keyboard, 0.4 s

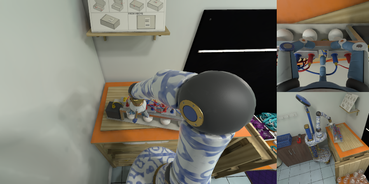R 3 581 394, 4 97 24, -76 -13 64, 46, tips 0 -31 133, 27 15 133, -27 15 132. Base. Head -3 46. Camera 1597, 0 72 70, 100 0 0

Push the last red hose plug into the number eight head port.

> f10 i1 q1 x1
